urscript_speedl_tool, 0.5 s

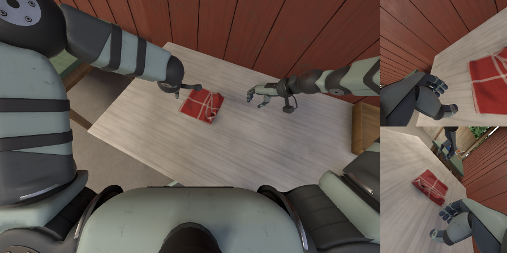R 268 495 351, -2 100 -1, -77 -1 64, 34, tips 13 17 105, 18 63 105, 3 63 105, -11 64 102. L -59 478 394, 2 100 3, 18 3 -98, 36, tips 12 -15 104, 18 -63 105, 3 -64 105, -11 -64 102. Base. Head 0 64. Camera 1400, 0 90 44, 100 0 0

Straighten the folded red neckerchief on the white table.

speedl(in_tool([0.002, 0.138, 0.006, 0.01, 0.04, -0.20]), a=5) # right
rq_move(142) # right
set_thumb([0.000, 0.000, 0.000]) # right
set_index([0.000, -0.002, 0.000]) # right
set_middle([0.000, 0.000, 0.000]) # right
set_ring([0.000, 0.000, 0.000]) # right
speedl(in_tool([0.013, 0.007, 0.020, 0.01, 0.03, -0.31]), a=5) # left
rq_move(141) # left
set_thumb([0.000, 0.000, 0.000]) # left
set_index([0.000, 0.000, 0.000]) # left
set_middle([0.000, 0.000, 0.000]) # left
set_ring([0.000, 0.000, 0.000]) # left
set_base([0.000, 0.000, 0.000])
set_head([0.00, 0.00])
